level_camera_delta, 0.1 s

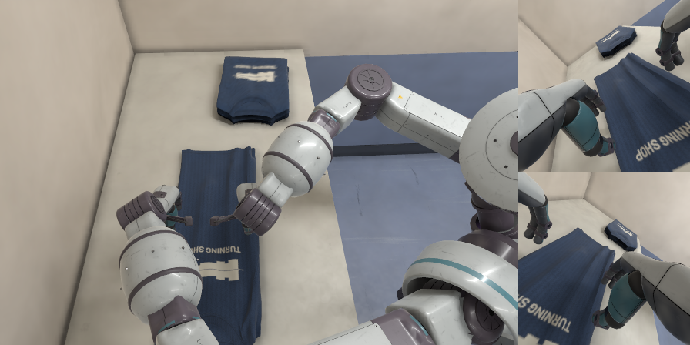R -27 950 567, -1 100 2, -4 -2 100, 65, tips 21 15 153, 30 100 155, 6 101 154. L -240 950 559, 0 100 1, 4 1 -100, 65, tips 21 -15 153, 30 -101 155, 6 -100 154. Base. Camera 1049, 0 79 61, 100 0 0

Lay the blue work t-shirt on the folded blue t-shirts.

R501516500t500500500i500501500m500500500 L500516500500500500501t500500500i500499500m500500500 B500500500
